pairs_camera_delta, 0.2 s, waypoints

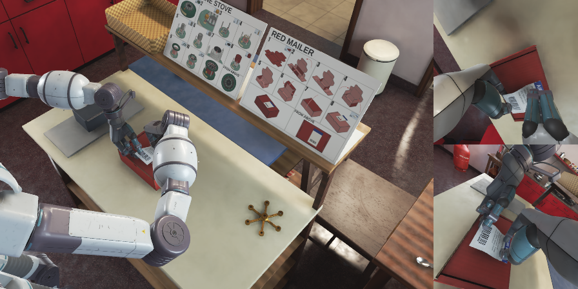R -239 10 1570, -1 64 77, -66 -59 47, 8, tips 21 38 153, 23 79 155, 9 54 93. L -315 33 1537, 64 77 1, 57 -46 -68, 4, tips 22 -40 153, 24 -76 155, 9 -54 93. Base. Camera 1302, 0 -65 -76

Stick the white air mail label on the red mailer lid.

R: position x=+0 y=+5 z=+5 rotation rx=+0.1 ry=+0.1 rz=-0.1 grip=+1 thumb thumb_x=+0 thumb_y=+0 thumb_z=+0 index index_x=-1 index_y=+0 index_z=+0 middle middle_x=+0 middle_y=+0 middle_z=+0 | L: position x=+0 y=+0 z=+0 rotation rx=+0.0 ry=+0.0 rz=-0.1 grip=+1 thumb thumb_x=+0 thumb_y=+0 thumb_z=+0 index index_x=+0 index_y=+0 index_z=+0 middle middle_x=+0 middle_y=+0 middle_z=-1 | base forward=+0 left=+0 turn_left=+0.0
